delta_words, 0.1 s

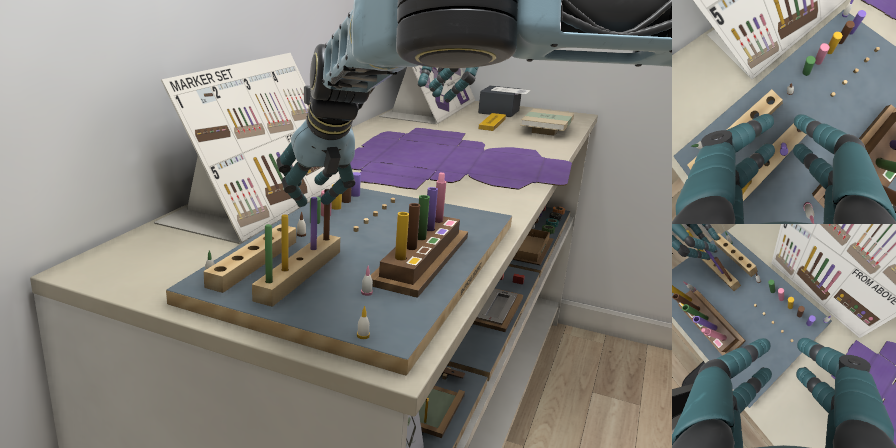R 188 209 1200, -51 84 -18, -32 0 95, 27, tips 19 -22 131, 19 22 131, -19 22 131, -19 -22 131. L -28 314 927, -17 84 52, 95 0 32, 20, tips 19 18 131, 19 -18 131, -19 -18 131, -19 18 131. Base. Camera 456, 1 37 93, 100 -3 0

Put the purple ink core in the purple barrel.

R right 0 tipaway 0t500500500i500500500m500500500r500500500 L down 1 close 1t500498500i500502500m500503500r500498500 B500500500
